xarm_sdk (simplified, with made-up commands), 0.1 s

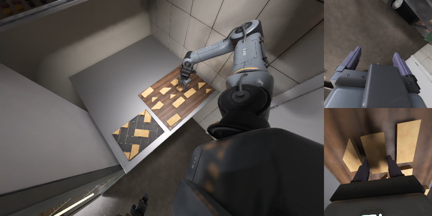R 264 -606 60, 0 0 -100, -91 42 -1, 51. L 170 250 37, 0 0 -100, 0 -100 0, 94. Base. Head -64 67. Camera 185 -52 842, 17 -35 -92, -90 -43 0
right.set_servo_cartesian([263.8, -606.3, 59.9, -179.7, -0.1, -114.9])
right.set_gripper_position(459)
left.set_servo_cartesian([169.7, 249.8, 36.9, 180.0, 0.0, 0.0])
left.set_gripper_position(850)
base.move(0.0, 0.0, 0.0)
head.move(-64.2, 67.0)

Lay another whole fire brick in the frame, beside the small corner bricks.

right.set_servo_cartesian([275.4, -578.2, 76.2, -180.0, -0.2, -112.9])
right.set_gripper_position(385)
left.set_servo_cartesian([169.6, 249.5, 36.7, 180.0, 0.0, 0.0])
head.move(-64.1, 67.0)
